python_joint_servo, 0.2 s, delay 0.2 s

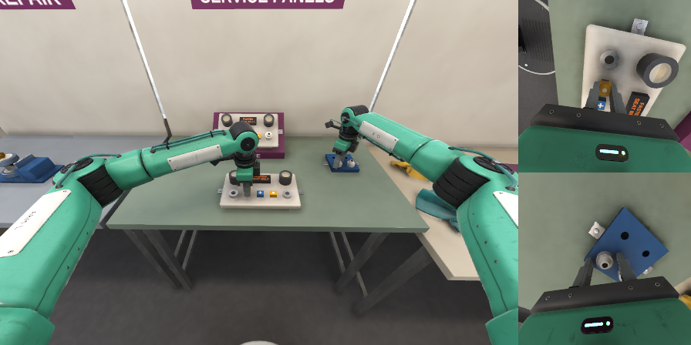R joints 85 32 -84 52 -96 90 -27, 778 -342 30, 0 -1 -100, 73 -68 0, 45. L joints 82 22 -81 93 83 -96 -21, 595 41 48, -1 -1 -100, 100 -1 -1, 19. Torso joints 572. Base. Head 0 40. Camera 142 -1 513, 76 0 -65, 0 -100 0
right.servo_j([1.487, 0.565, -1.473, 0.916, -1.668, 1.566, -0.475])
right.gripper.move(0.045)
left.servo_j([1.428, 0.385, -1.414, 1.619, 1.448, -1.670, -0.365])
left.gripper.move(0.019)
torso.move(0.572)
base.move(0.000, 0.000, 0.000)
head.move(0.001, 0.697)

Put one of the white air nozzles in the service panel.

right.servo_j([1.485, 0.562, -1.473, 0.910, -1.667, 1.565, -0.478])
right.gripper.move(0.000)
left.servo_j([1.412, 0.386, -1.422, 1.618, 1.433, -1.655, -0.368])
left.gripper.move(0.000)
head.move(-0.001, 0.697)
